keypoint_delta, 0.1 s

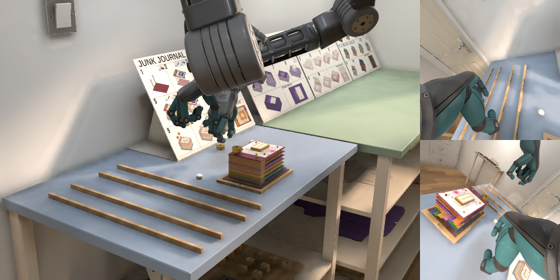R 43 439 1309, 1 100 -1, -39 0 -92, 21, tips 17 22 107, 17 72 107, 6 43 74, -10 41 66. L -34 335 1085, 0 100 1, 99 0 16, 21, tips 17 -21 106, 17 -72 108, 6 -44 74, -10 -40 66. Base. Camera 496, 0 32 95, 100 0 0

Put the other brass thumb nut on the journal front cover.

R493520548504500501492500497t500500500m500500500r500499499 L500500500504500501495500499t500500501i500500500m500500500r500500500 B500500500
